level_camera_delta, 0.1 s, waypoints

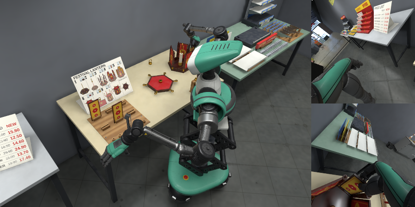R 366 1129 1913, -9 100 4, 94 7 33, 2, tips 14 36 125, 23 54 126, 6 52 125, -10 43 56, -22 42 51. L -163 993 653, -1 100 0, 94 1 34, 96, tips 15 12 123, 21 -106 124, 4 -106 125, -13 -107 122, -28 -104 102. Base. Camera 1323, 2 69 72, 100 -3 0

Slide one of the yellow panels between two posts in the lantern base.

R500506500500501500499t498511496i500496498m500494498r500500500l500500500 L500500500 B500500500
